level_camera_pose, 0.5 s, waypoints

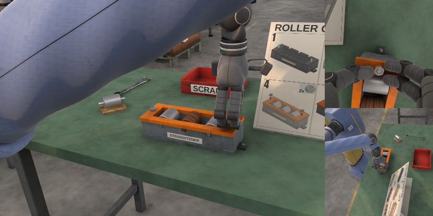R 143 386 720, 0 100 0, -39 0 -92, 17, tips 0 -21 158, 15 19 160, -15 19 160. Base. Camera 1306, -4 42 91, 100 8 0
R536597430500600500461500408017t500500500i500500500m500500500 B500500500

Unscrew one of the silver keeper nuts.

R536597430500600500402500479017i500501500
